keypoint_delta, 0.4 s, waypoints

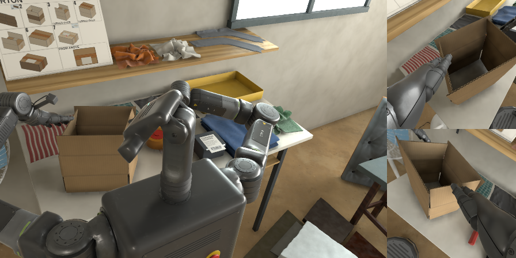R -91 749 931, -10 95 -30, -69 15 71, 29, tips 56 104 75, 23 142 99, 4 153 102, -18 145 97, -39 120 88. L -378 746 875, 39 91 -14, 3 -17 -99, 30, tips 55 -104 74, 23 -143 97, 4 -154 102, -18 -145 98, -40 -123 85. Base. Camera 1805, 6 60 80, 99 -10 0

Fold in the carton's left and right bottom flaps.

R457496505528486478525502482t500500500i504503497m500500500r500500500l500502497 L531496524490490472493501460t500500500i504500500m500500500r500500500l500500500 B500500500
